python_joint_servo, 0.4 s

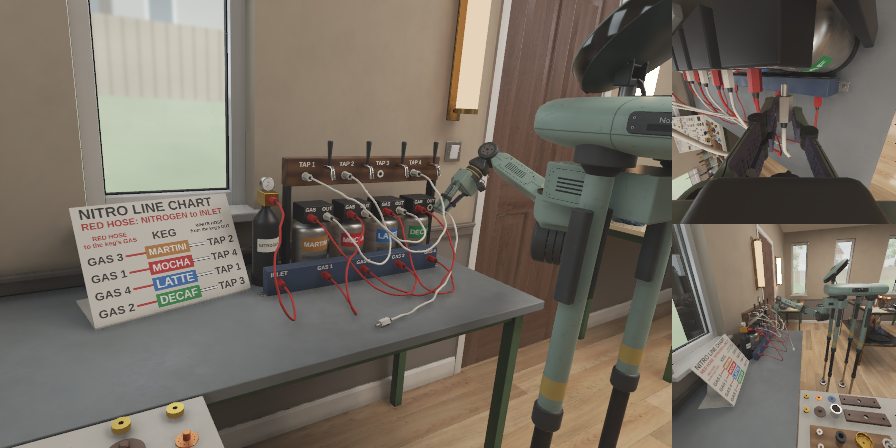R joints 65 86 -64 71 117 -98 17, 776 -175 959, 14 64 -76, 1 -77 -64, 19. Torso joints 600. Base. Camera -316 893 1271, 83 -49 -25, -49 -87 5
arm.servo_j([1.136, 1.509, -1.121, 1.245, 2.043, -1.711, 0.289])
arm.gripper.move(0.019)
torso.move(0.600)
base.move(0.000, 0.000, 0.000)

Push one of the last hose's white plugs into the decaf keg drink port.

arm.servo_j([1.132, 1.510, -1.121, 1.238, 2.041, -1.711, 0.288])
arm.gripper.move(0.000)
